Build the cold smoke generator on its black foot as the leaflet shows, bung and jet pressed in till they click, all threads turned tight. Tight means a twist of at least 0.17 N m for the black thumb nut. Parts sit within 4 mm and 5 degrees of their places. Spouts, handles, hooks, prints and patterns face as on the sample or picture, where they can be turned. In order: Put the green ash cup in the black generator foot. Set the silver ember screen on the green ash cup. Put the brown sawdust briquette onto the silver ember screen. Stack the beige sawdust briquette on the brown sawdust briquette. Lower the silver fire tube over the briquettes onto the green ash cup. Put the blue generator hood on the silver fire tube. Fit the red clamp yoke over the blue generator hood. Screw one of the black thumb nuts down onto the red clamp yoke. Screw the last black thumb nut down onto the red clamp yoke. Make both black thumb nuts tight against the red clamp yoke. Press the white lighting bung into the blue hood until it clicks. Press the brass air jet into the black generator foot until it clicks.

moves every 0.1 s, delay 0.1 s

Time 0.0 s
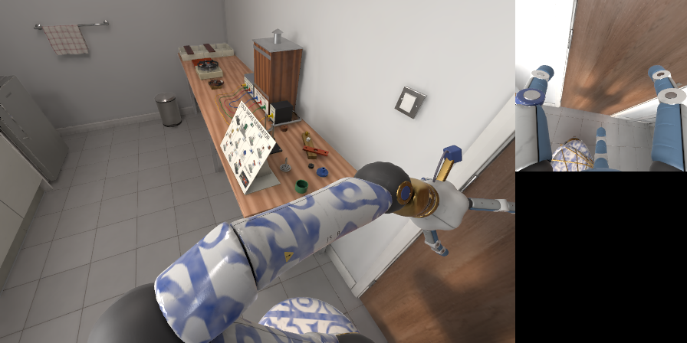C544 R597587313587547517518502402142t500418647i571541647m429541647e475564259

hold
R500497500
R500490500e500491500
R500482500e500482500
R500477500e500477500
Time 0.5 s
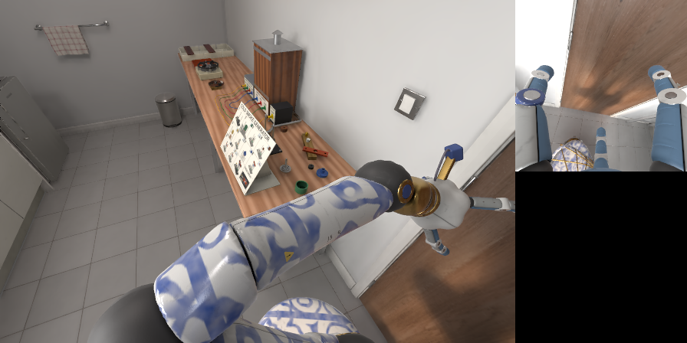C544 R597586313587547517518502402142t500418647i571541647m429541647e475565259

R500474500e501477500
R500475500e501478500
R501479500e500479500
R501483500e500480501
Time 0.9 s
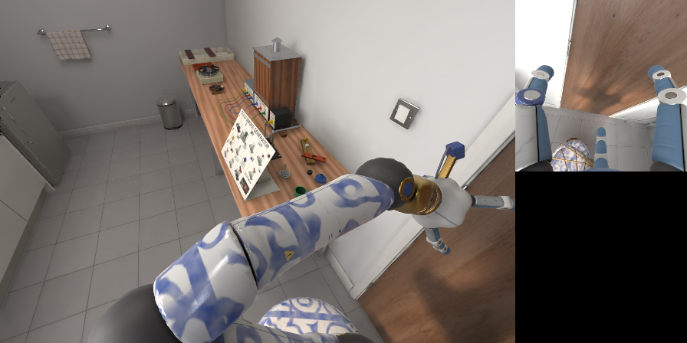C544 R597585313587547517518502402142t500418647i571541647m429541647e475563259

R500489500e499484501
hold
hold
hold
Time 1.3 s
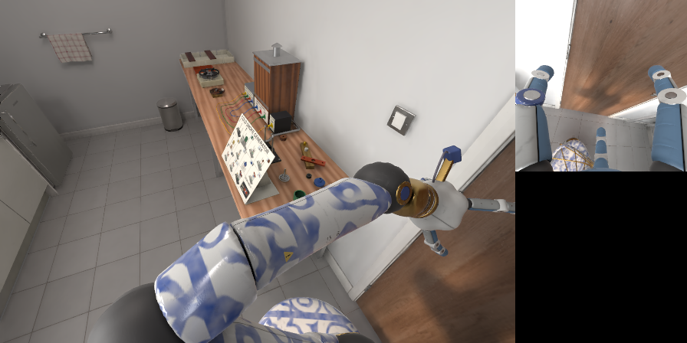C544 R597587313587547517518502402142t500418647i571541647m429541647e474564259

hold
hold
B501501500
B502505498
B504510496
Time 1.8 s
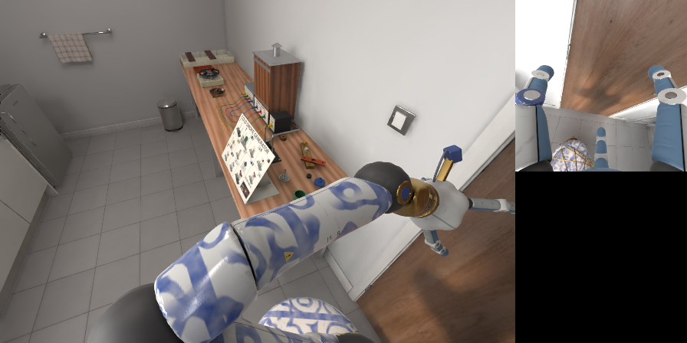C544 R597587313587547517518502402142t500418647i571541647m429541647e475564259

B507515493
B510520491
B512525489
B514530487
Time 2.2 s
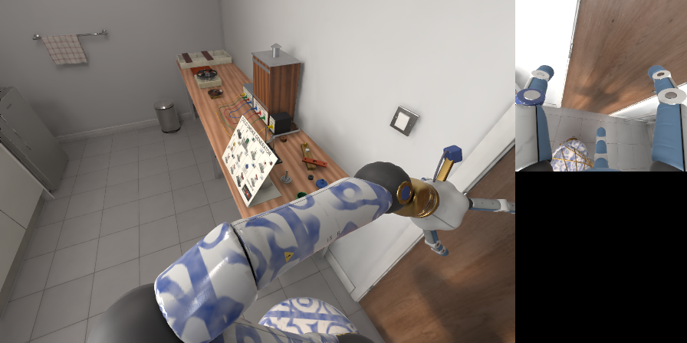C544 R597587313587547517518502402142t500418647i571541647m429541647e475564258

B517535485
B519540483
B521544481
B523547480
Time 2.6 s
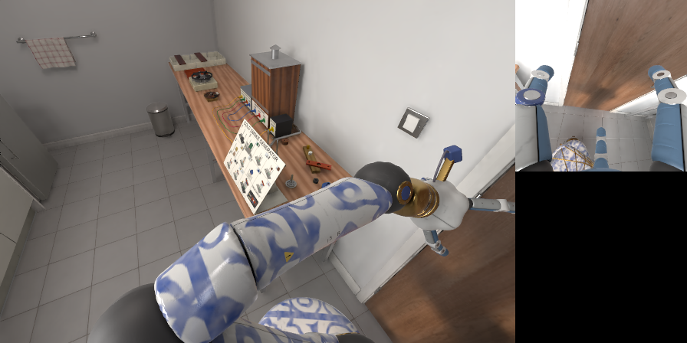C544 R597587313587547517518502402142t500418647i571541647m429541647e477564257

B525550479
B527554477
B528557475
B529559474
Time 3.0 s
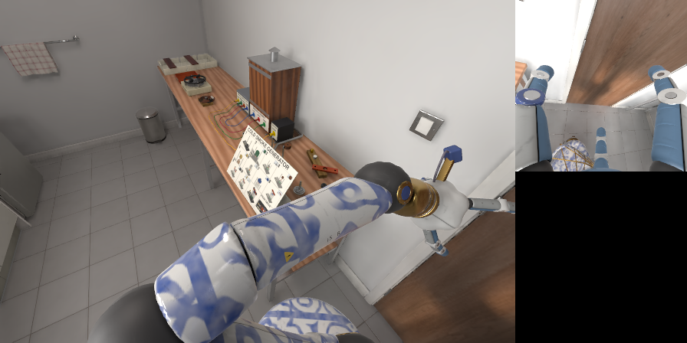C544 R597587313587547517518502402142t500418647i571541647m429541647e477564257

B530561473
B531563473
B532565472
B533566471
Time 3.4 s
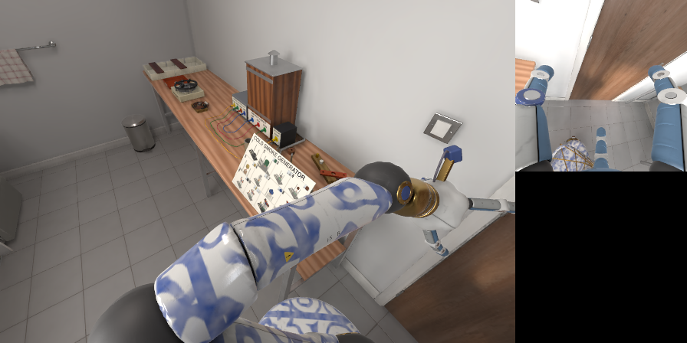C544 R597587313587547517518502402142t500418647i571541647m429541647e478564257

B533567471
B533567471
B533567471
B533566472
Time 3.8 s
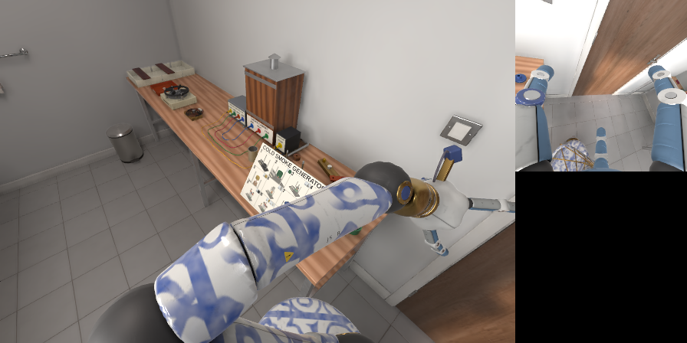C544 R597587313587547517518502402142t500418647i571541647m429541647e475564259

B532565472
B532563473
B531561473
B529559474
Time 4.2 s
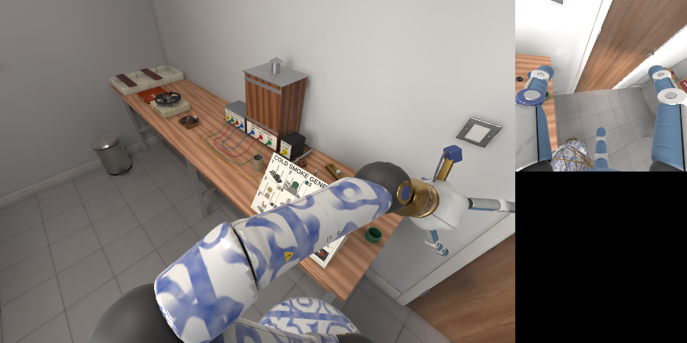C544 R597587313587547517518502402142t500418647i571541647m429541647e478564257

B528557475
B526554477
B525551478
B523547480
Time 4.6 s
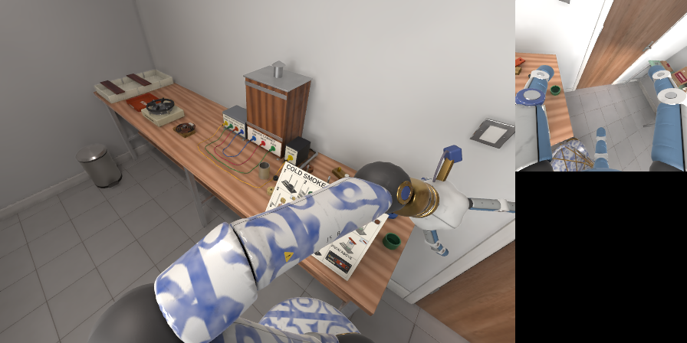C544 R597587313587547517518502402142t500418647i571541647m429541647e475564259

B521543481
B519539483
B517535485
B514531487
